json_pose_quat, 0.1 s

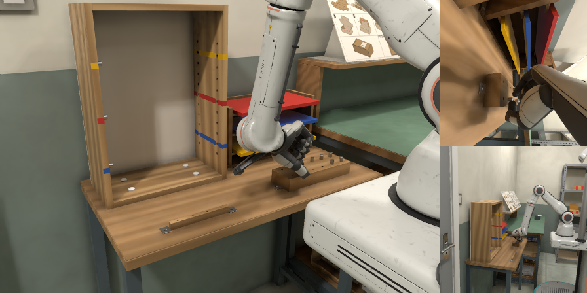R 523 -160 54, -21 -69 -70, 85 -48 22, 4, tips 25 48 155, 25 85 157, 9 61 105, -14 58 94, -31 56 84. Base. Camera -181 561 480, 80 -49 -35, -52 -85 0
{"arm": {"position": [0.523, -0.160, 0.054], "rotation": [0.278, 0.817, 0.426, -0.272], "gripper": 0.004, "thumb": [0.025, 0.048, 0.155], "index": [0.025, 0.085, 0.157], "middle": [0.009, 0.061, 0.105], "ring": [-0.014, 0.058, 0.094], "little": [-0.031, 0.056, 0.084]}, "base": [0.000, 0.000, 0.000]}

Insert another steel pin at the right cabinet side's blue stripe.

{"arm": {"position": [0.523, -0.160, 0.051], "rotation": [0.278, 0.817, 0.427, -0.271], "gripper": 0.003, "index": [0.025, 0.084, 0.157], "middle": [0.009, 0.062, 0.105], "little": [-0.030, 0.056, 0.085]}}
